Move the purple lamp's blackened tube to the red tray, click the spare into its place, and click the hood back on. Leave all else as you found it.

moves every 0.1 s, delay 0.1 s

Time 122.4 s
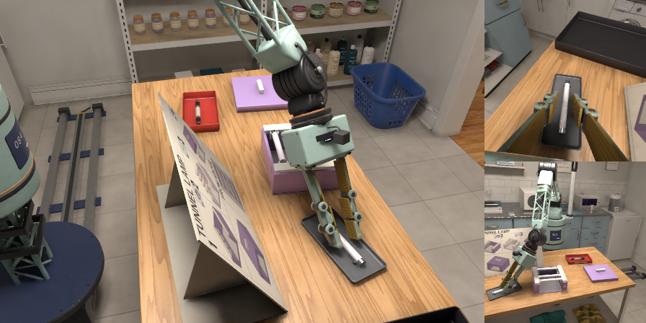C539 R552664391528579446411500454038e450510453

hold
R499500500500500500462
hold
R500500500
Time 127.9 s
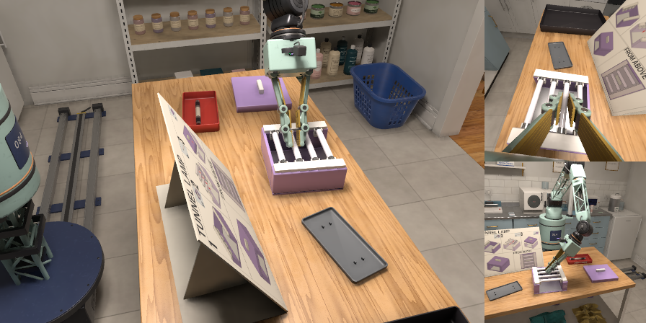C539 R531649456507579439401500489014e444497498

R500508500
R500509500
R500511499
R501501500500500500500
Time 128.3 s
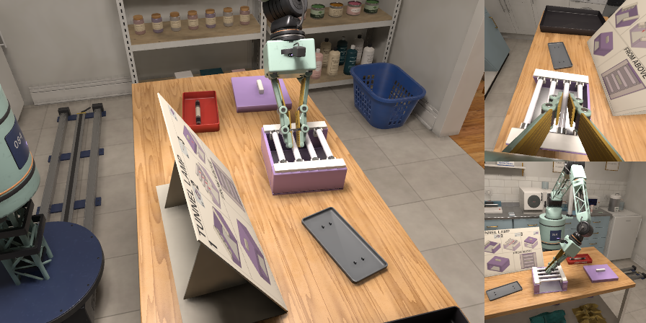C539 R531649456507579439401500490014e445498498

hold
hold
hold
hold
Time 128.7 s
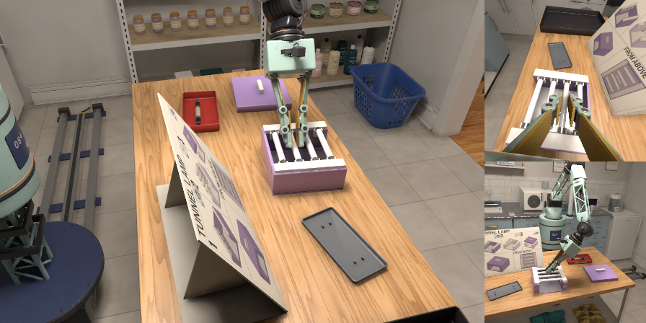C539 R531649456507579439401500490014e444498498

hold
R500500500
hold
hold
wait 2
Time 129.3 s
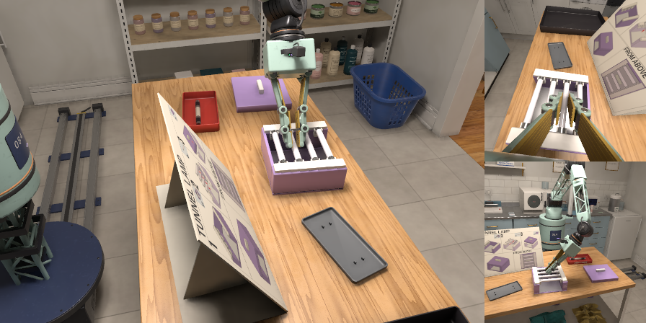C539 R531649456507579439401500490014e444497498

R500500500500500500512
hold
hold
hold
hold
